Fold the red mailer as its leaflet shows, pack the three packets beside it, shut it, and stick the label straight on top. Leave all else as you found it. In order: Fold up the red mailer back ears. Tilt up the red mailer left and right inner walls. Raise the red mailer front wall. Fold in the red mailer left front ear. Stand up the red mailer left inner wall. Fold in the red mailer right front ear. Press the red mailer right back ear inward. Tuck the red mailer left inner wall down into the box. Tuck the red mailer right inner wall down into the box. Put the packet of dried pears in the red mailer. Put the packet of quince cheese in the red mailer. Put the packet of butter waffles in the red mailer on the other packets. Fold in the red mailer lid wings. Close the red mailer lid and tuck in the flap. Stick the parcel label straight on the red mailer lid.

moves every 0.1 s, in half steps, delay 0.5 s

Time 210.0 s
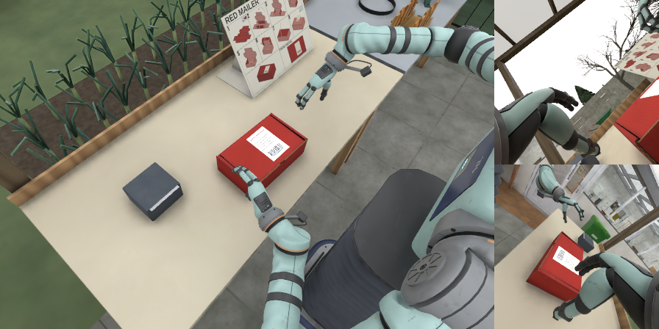C557 R556664411492600495415491448069t513498605i518580605m503580605e650622425 L505670343451557566534582454070t513502604i518420605m504420605e521646232

R503498499
L502498497
hold
hold
hold
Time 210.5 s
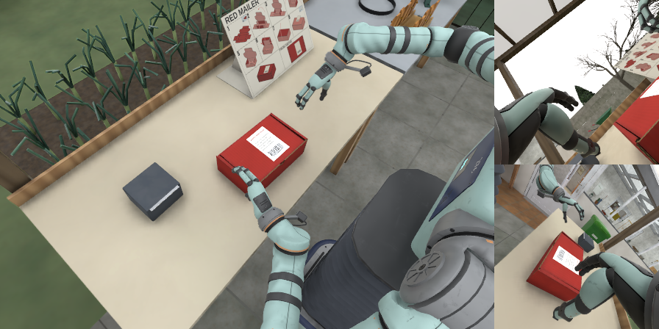C557 R556664411493600495415491448069t513498605i518580605m503580605e650622425 L505670343451557566534582454070t513502604i518420605m504420605e521646232

L501496498
hold
hold
hold
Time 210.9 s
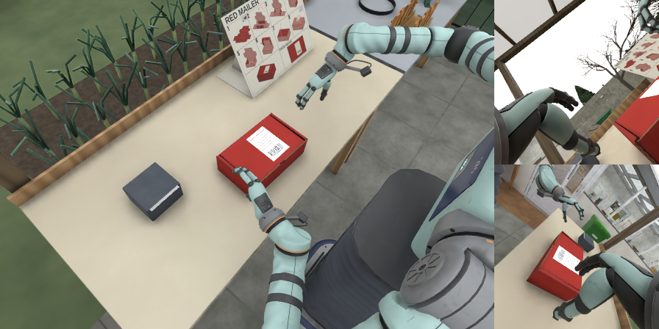C557 R556665412493600495415491448069t513498605i518580605m503580605e650622425 L505670343451557566534582454070t513502604i518420605m504420605e521646232

hold
hold
hold
hold
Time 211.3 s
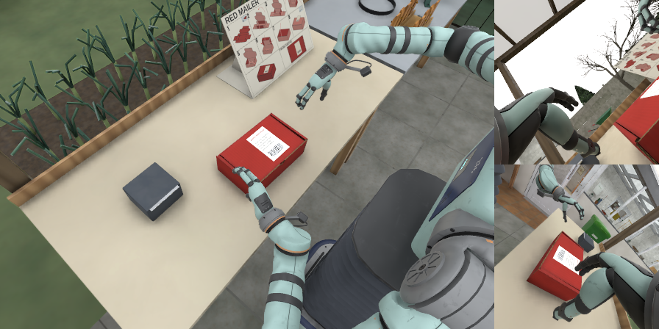C557 R556665412493600495415491448069t513498605i518580605m503580605e650622425 L505670343451557566534582454070t513502604i518420605m504420605e521646232

hold
hold
hold
hold
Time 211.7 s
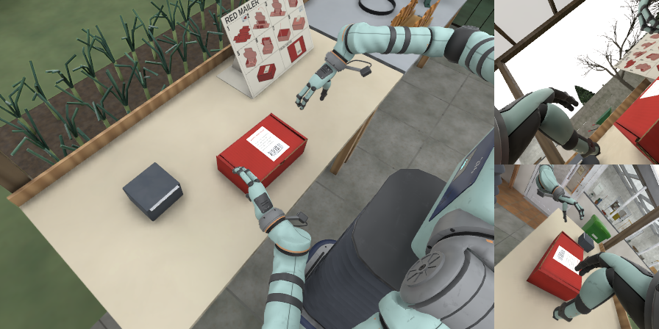C557 R556665412493600495415491448069t513498605i518580605m503580605e650622425 L505670343451557566534582454070t513502604i518420605m504420605e521646232

done
